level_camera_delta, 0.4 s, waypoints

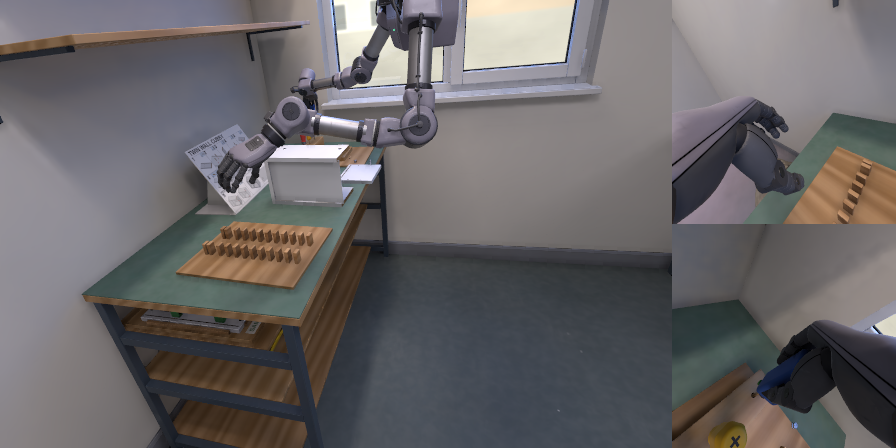R -189 403 2030, 1 100 -1, -10 1 99, 35, tips 15 20 124, 22 69 125, 5 70 125, -13 68 122, -32 64 110. L -290 323 897, -42 90 14, 72 24 65, 65, tips 15 -6 124, 24 -87 125, 5 -87 125, -14 -86 122, -36 -87 109. Base. Camera 1417, -5 47 88, 99 11 0

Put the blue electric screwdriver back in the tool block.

R499526500500500500485t504539486i499479493m500485494r498496499l500500500 L500500500500500500499t500500500i500500500m500500500r500500500l499500499 B500500500
